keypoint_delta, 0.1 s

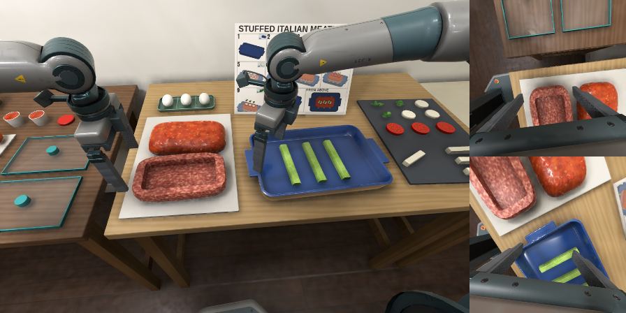R 96 455 409, 0 100 1, 52 -1 86, 128. L -271 441 349, 0 100 0, -11 0 99, 128. Base. Head -9 49. Camera 545, 0 76 65, 100 0 0

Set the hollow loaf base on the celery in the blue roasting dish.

R442495486530501486468501514 L499509500 B500500500
